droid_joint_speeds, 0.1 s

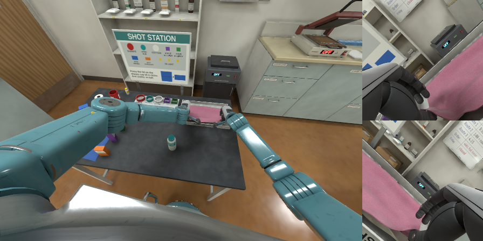R joints 41 12 -43 68 -3 -42 43, 645 -122 45, 32 3 -95, 94 9 32, 24, tips 15 27 124, 21 66 125, 4 66 125. L joints 70 15 -102 65 9 -54 99, 639 98 44, 32 3 -95, -94 -9 -32, 24, tips 15 -27 124, 21 -66 126, 4 -66 125. Torso joints 358. Base. Camera 125 17 608, 61 14 -78, 22 -98 0

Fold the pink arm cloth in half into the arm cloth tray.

[0.14, 0.08, 0.00, 0.24, 0.40, -0.45, -0.23, 0.74, 0.000, 0.000, 0.000, 0.000, 0.000, 0.000, 0.000, 0.000, 0.000, 0.31, 0.13, -0.11, 0.38, 0.55, -0.21, -0.20, 0.73, 0.000, 0.000, 0.000, 0.000, 0.000, 0.000, 0.000, 0.000, 0.000, 0.011, 0.000, 0.000, 0.00]
